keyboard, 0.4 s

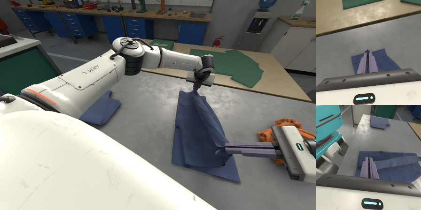R 249 375 126, -77 59 24, 31 0 95, 3. L 243 436 525, 20 85 49, 92 0 -39, 6. Base. Head 31 49. Camera 531, 0 75 66, 100 0 0

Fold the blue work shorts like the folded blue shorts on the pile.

R> d36 f43 s10 j1 x3 L> d18 f22 s5 e1
